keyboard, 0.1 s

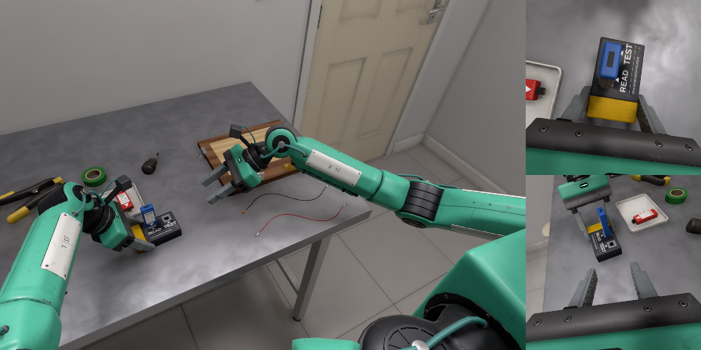R -93 612 559, -78 56 -28, -34 0 94, 50. L -245 686 472, 45 84 29, 54 0 -84, 65. Camera 707, 4 70 71, 100 -6 0

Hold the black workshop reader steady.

L> d11 w6 e2 x10
